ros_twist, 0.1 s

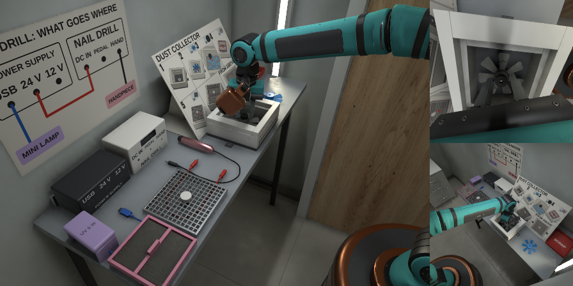R 669 -273 56, 0 0 -100, -100 -7 0, 35. Camera 564 585 621, 18 -76 -63, -97 -23 -1

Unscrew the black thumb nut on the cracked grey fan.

twist: {linear: {x: 0.001, y: 0.004, z: 0.001}, angular: {x: 0.00, y: 0.02, z: -2.05}}
gripper: {position: 0.035}
